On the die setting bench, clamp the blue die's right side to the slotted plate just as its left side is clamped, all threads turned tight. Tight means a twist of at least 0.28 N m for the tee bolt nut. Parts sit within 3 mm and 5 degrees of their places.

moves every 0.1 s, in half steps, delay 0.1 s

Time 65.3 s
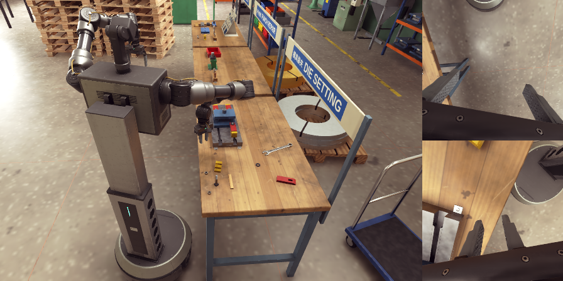C538 R496761578500600501421500438032e549667574 L381679681500600500403500523110e337598638

R564508375
R554508371500502498500
R546508367
R534508365500502500500
R526506364
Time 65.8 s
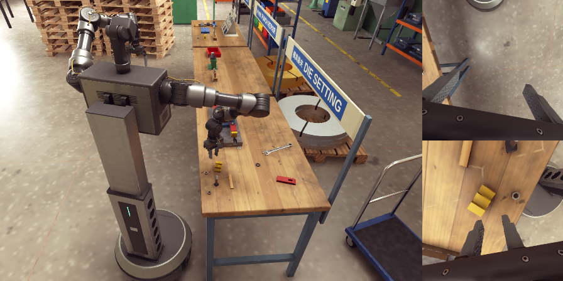C538 R510764545500600500420500439032e563664533 L381679681500600500403500523110e337598638

R514504372
R506504386500500500500
R499502412
R499500440
R498500472
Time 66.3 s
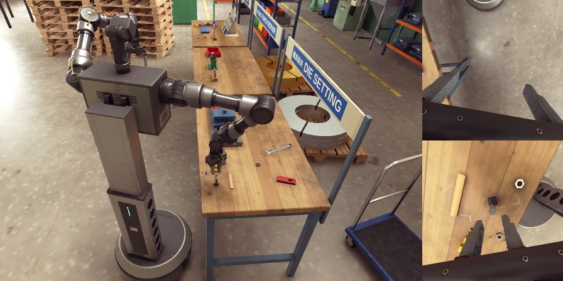C538 R513765515500600499420500440032e562651502 L381679681500600500403500523110e337598638

hold
hold
hold
hold
R504516504500496500497
R508532506500492500494
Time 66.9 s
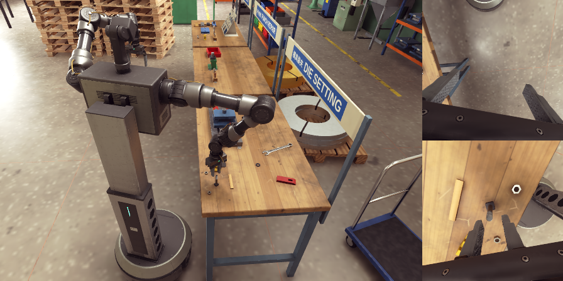C538 R513765514500600500420500440032e562651502 L381679681500600500403500523110e337598638

R508548506
R504554502500498500495
R500550500e500544520
R498538500e496538512
R498520498e498520506
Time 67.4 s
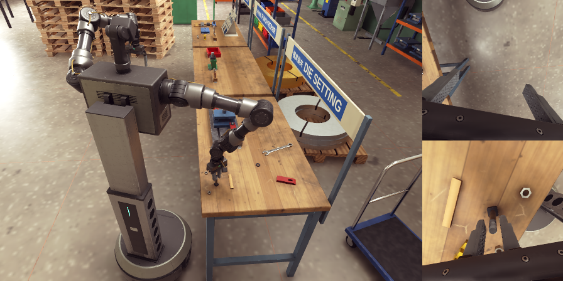C538 R514776516500600500422500437025e562660508 L381679681500600500403500523110e337598638

hold
hold
R500498500500500500475
hold
R500500500
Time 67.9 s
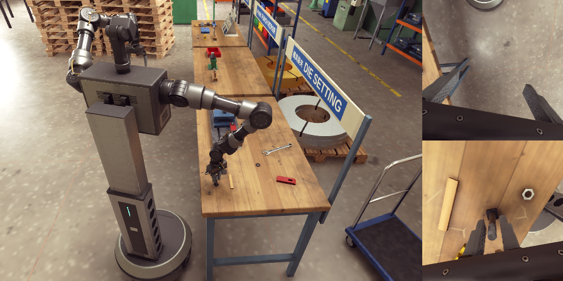C538 R514779515500600500422500437022e562663509 L381679681500600500403500523110e337598637

hold
hold
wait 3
R500478502
R500456510500502500500
R501436536500508500500
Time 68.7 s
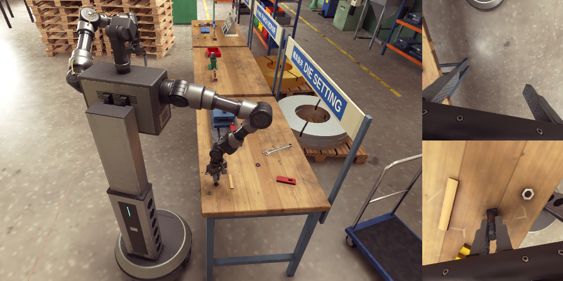C538 R514777515500600500422500437011e562662508 L381679681500600500403500523110e337598638

R503432566500514500500
R506444598500522500500
R512468620500526500500
R516490632500530500500
R516504638498530498500
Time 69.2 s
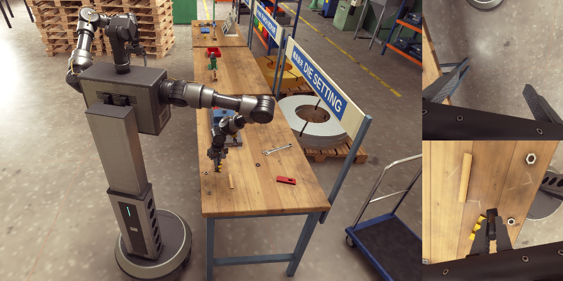C538 R515764534500600500414500449011e563656510 L381679681500600500403500523110e337598637

R512514634498530498500e498550614
R510518634500530498500e492538614
R510518634500530500500
R510518632500530500500
R510518622500528500500
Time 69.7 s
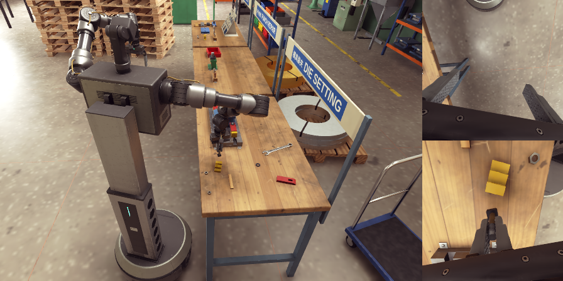C538 R519767568500600500404500473011e562667537 L381679681500600500403500523110e337598638

R508520606502524500500
R505520576502518500500
R503520546502510498500
R502514520
R500506504500502500500
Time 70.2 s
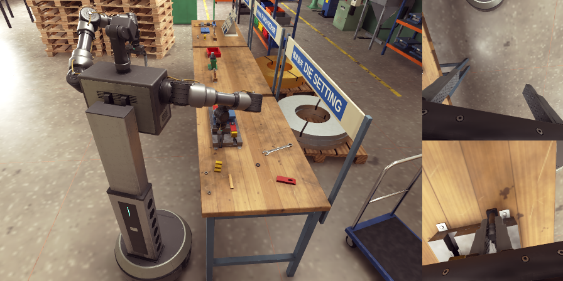C538 R521772593500600500400500492011e557674554 L381679681500600500403500523110e337598638

hold
hold
hold
R502500512500496500500
R504502524
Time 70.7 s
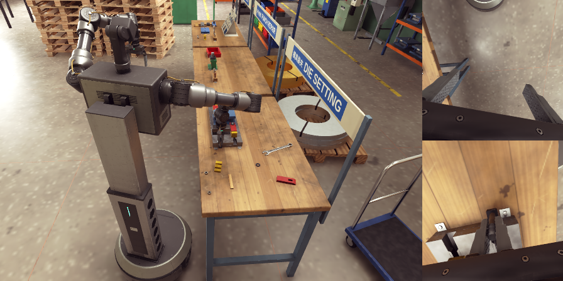C538 R521773593500600500400500492011e557674554 L381679681500600500403500523110e337598638

R501504536500496500500
R497506540
R495504540
R495502538
R497500536e490498528
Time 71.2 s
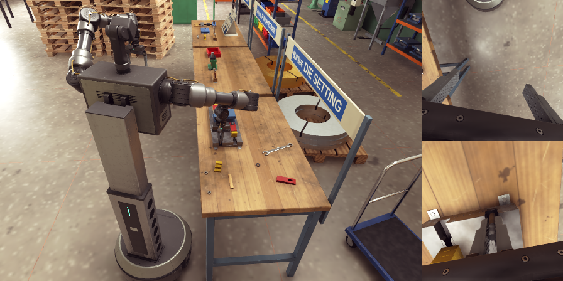C538 R521774603500600500401500490011e554675561 L381679681500600500403500523110e337598638

R497498536e487496530
R497498548e483500536
R495500562e475504546
R493500578e467504557
R492498590e459502565
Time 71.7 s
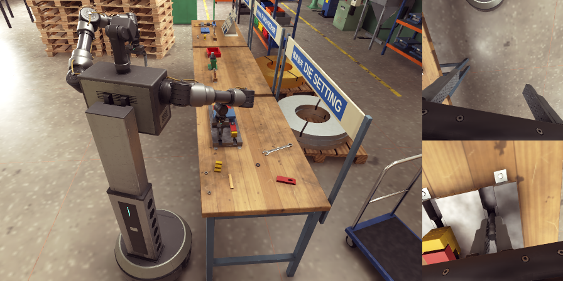C538 R520774615500600500401500490011e550676569 L381679681500600500403500523110e337598638

R490498592e453502569
R491498586
R495500566502500498500
R497498546
R498498524
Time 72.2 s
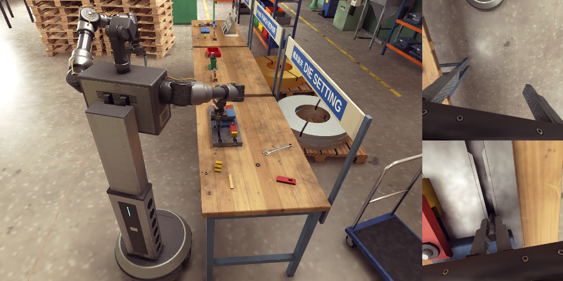C538 R518774636500600500401500490011e539676585 L381679681500600500403500523110e337598638

hold
hold
hold
R500500498500500500518
hold
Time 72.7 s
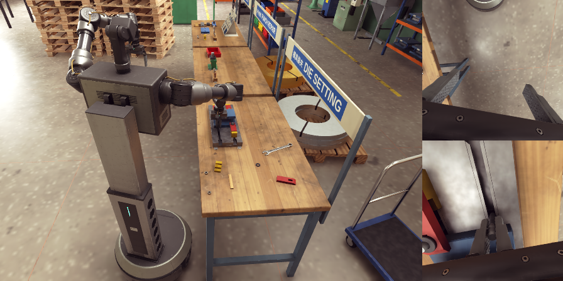C538 R518774638500600500401500490011e537676587 L381679681500600500403500523110e337598638

hold
hold
hold
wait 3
R500478500
R500454496500498500500
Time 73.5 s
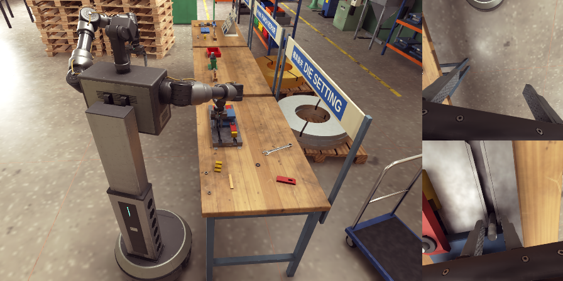C538 R518774637500600500401500490029e537676587 L381679681500600500403500523110e337598638

R500434480500482500500
R499434458500460500505
R501460428498432500500
R502492404498412500509e549480439
R502514390498400500500e547488433
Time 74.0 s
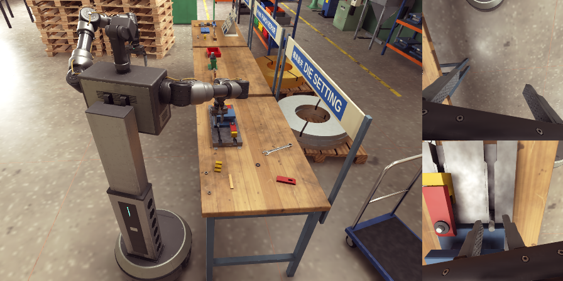C538 R518761630501600500407501464034e545669581 L381679681500600500403500523110e337598638

R500518388498396502504e543494429
R500520384498392502500e539496427
R500520386500394500504e535496427
R500520384500394500500
R500518388498394500504
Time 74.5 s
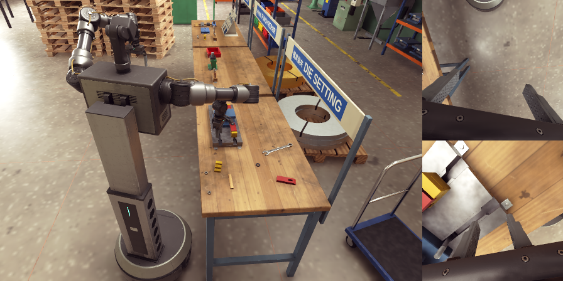C538 R518765601500600500472500404046e556667563 L381679681500600500403500523110e337598638

R502520386498392500500
R502520388500394500504
R502520386500394500500
R500518388500394500503
R500516396498402500500
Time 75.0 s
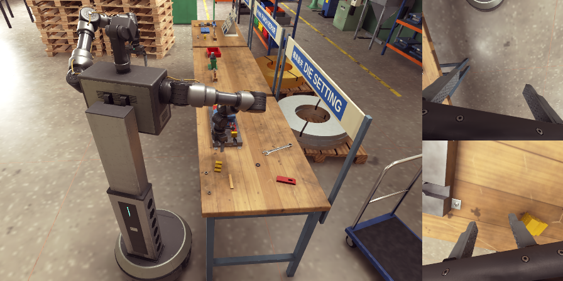C538 R518770572501600500562500421054e561667542 L381679681500600500403500523110e337598638

R500514406498412500500
R499512428500432502500e505486450
R501508450500452502500e505486462
R500504478500474500500
hold
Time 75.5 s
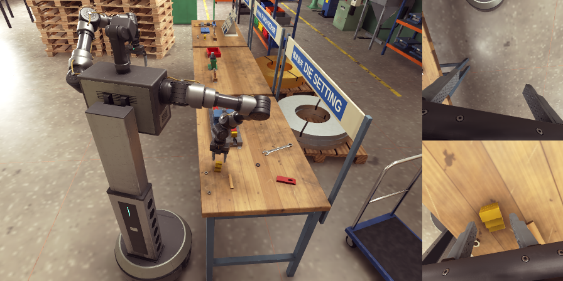C538 R519774551500600500598500478057e563665527 L381679681500600500403500523110e337598638

hold
hold
hold
R496512498
R492526496500500500496
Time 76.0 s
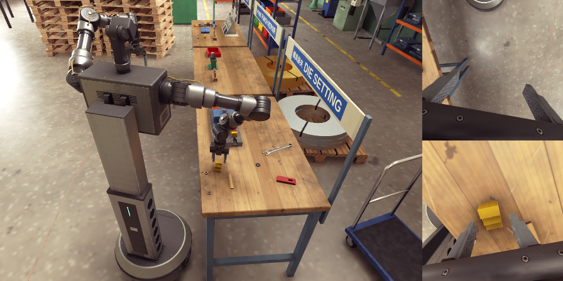C538 R518774550500600500598500482057e563665526 L381679681500600500403500523110e337598638

R494542496
R498550500500500500494
R500544500
R500532500
R500516500
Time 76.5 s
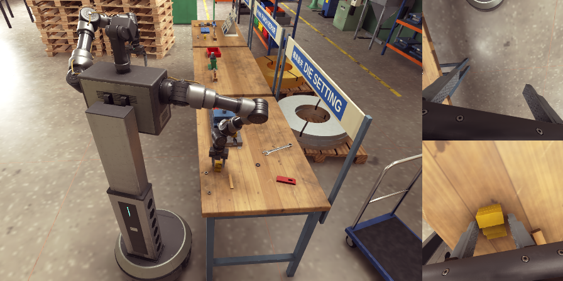C538 R518784549500600500598500482051e562671530 L381679681500600500403500523110e337598638

R498506500
hold
R500500500500498500479
hold
R500498500500500500500
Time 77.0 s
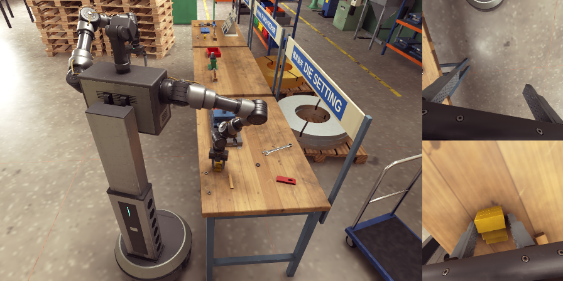C538 R517786549500600500598500483051e561673530 L381679681500600500403500523110e337598638

hold
hold
hold
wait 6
R500480508500510500500
R500462520500524500500
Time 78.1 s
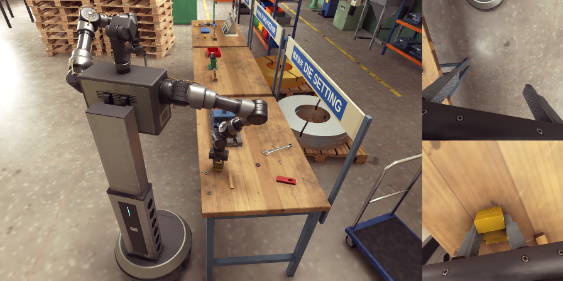C538 R517786549500600500598500482038e561673530 L381679681500600500403500523110e337598638

R499456542502548500500
R501458558500570500500
R501466574500586500500e497492550
R503472582500596500500e493496558
R503480584500600500500e489502560
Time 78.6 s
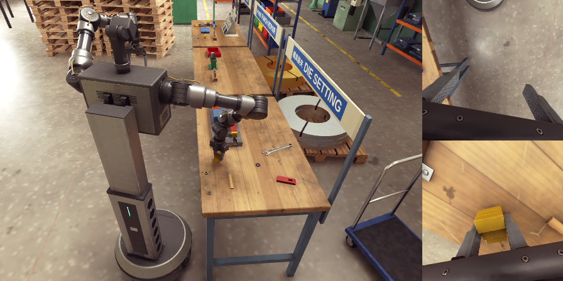C538 R518777562500600500574500433038e562669535 L381679681500600500403500523110e337598638

R501482584500600500500e487504560
R501484582500600498500e487504558
R501484582500600500500e485502556
R501484582500600500500e485502554
R503484584502600500500e483502552
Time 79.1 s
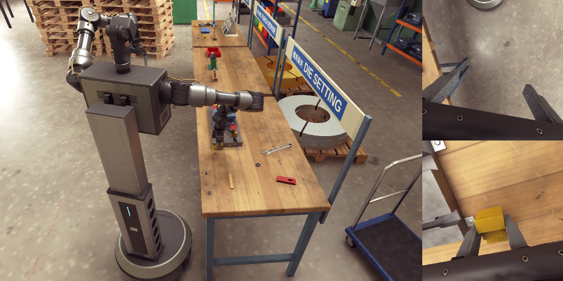C538 R518773584500600500495500400038e559670550 L381679681500600500403500523110e337598638

R501484584502602498500e481502554
R503484584500602500500
R501484584500600500500
R501486580502598500500
R501492574502590500500
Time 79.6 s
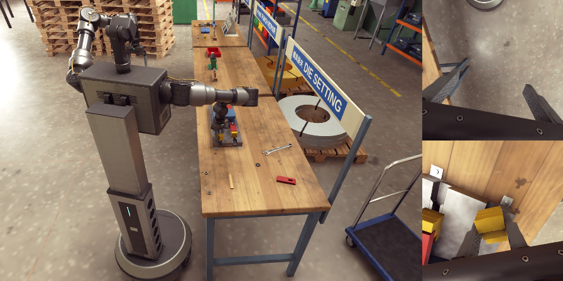C538 R519770605500600500419500441038e554671564 L381679681500600500403500523110e337598638

R501498564500580500500
R501510546500558500500
R500518528500536498500
R500514512502516500500
hold
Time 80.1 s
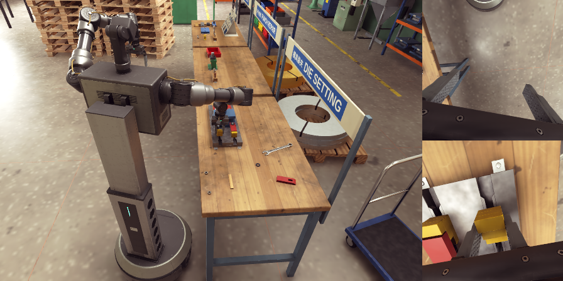C538 R519773618500600500400500491038e548675573 L381679681500600500403500523110e337598638

R502496498500500500500
Re500492506
hold
hold
hold
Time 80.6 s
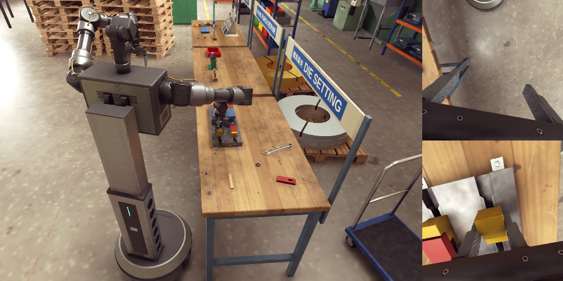C538 R520773618500600500400500491038e548675573 L381679681500600500403500523110e337598638

R500506498500502500500
R500514498
R500516498
R500510500
R498504500
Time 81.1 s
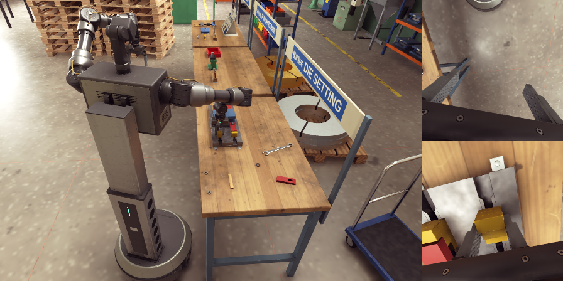C538 R520776618500600500400500492038e547676573 L381679681500600500403500523110e337598638

hold
hold
R500496498
hold
R500500498500500500513
hold
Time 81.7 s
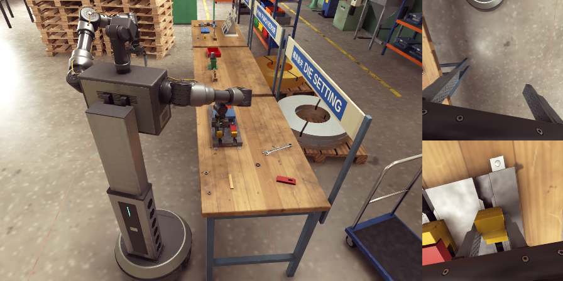C538 R520776618500600500400500492038e547677573 L381679681500600500403500523110e337598638

hold
hold
R500500500
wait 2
R500476500
R500452496
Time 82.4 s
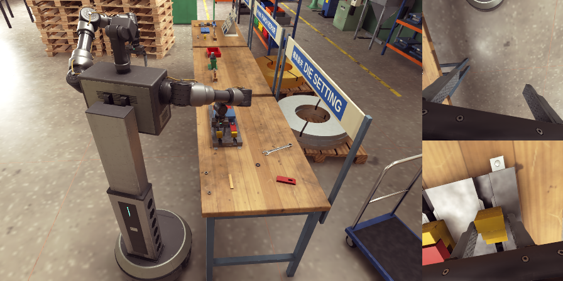C538 R520776618500600500400500492051e547677573 L381679681500600500403500523110e337598638

R510432480500496500500
R521434454500488500500
R539458423500478500500
R554492393500470500500
R570514381500464500500e544476389
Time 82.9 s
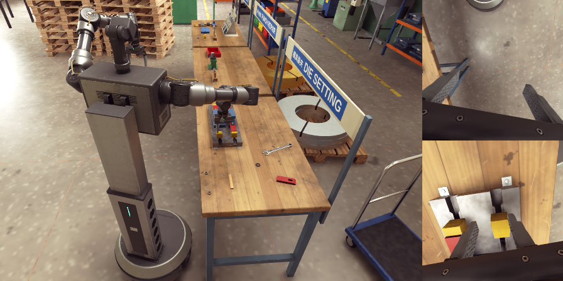C538 R525763607500600500402500481051e555669564 L381679681500600500403500523110e337598638

R580518385500462500503
R590516395500462500500
R596518400498462500500
R600516406500464500500
R606518408500462500500
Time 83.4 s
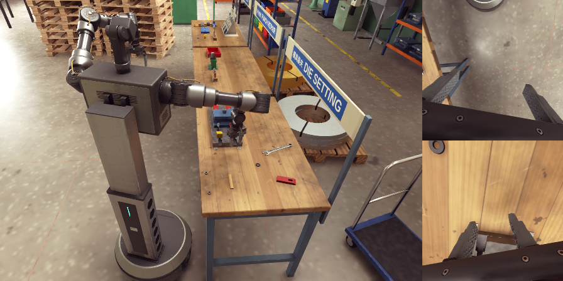C538 R547767579500600500413500450054e563662535 L381679681500600500403500523110e337598638

R610518410500462500500
R607516414500462500500
R609516414500462500500
R609516416500462500500
R609516418500462498500
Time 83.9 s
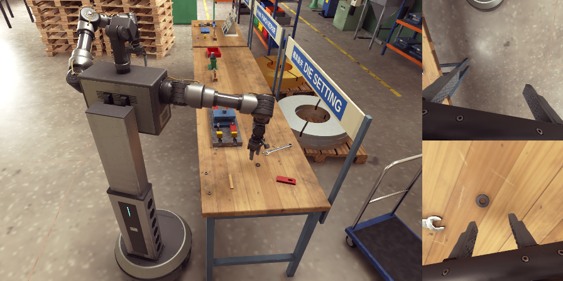C538 R575772556499600500434500425054e564656517 L381679681500600500403500523110e337598638

R611516416500464498500
R611518418500464500500
R609518418500464500500
R603516424500464498500
R593512432500468498503
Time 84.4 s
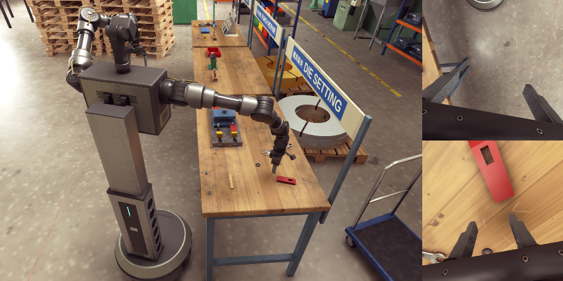C538 R603776535499600500462500408054e564659516 L381679681500600500403500523110e337598638

R571508449500476498500
R549506465500484498500
R524504482
hold
hold
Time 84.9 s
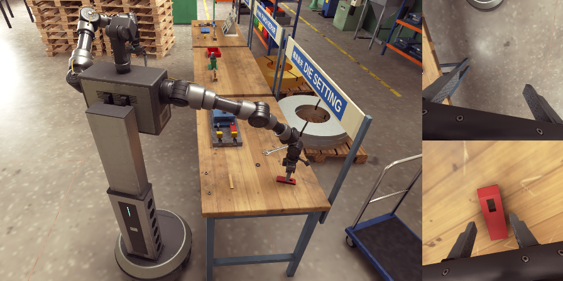C538 R617778525500600500477500403057e562670522 L381679681500600500403500523110e337598638

hold
hold
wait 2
R496518498500500500497
R492536496500498500494
R494544496
